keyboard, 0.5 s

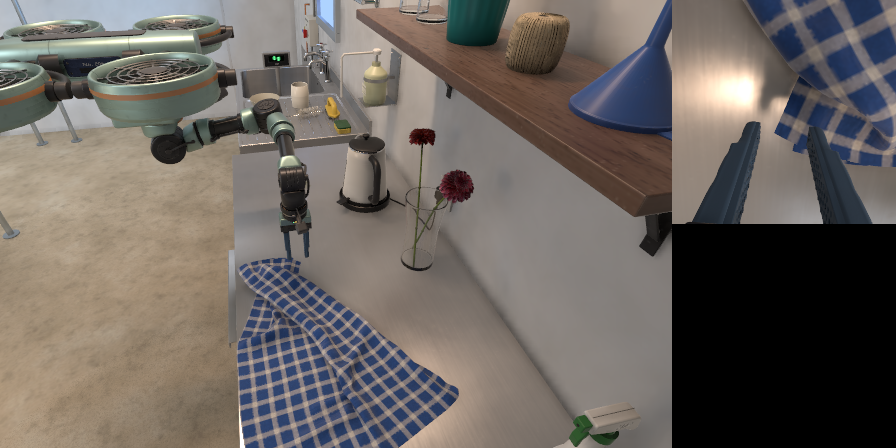R -111 732 814, 0 100 -1, -98 0 -21, 37. Camera 784, 0 61 79, 100 1 0

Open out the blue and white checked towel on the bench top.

> a4 f5 w5 q44 x3
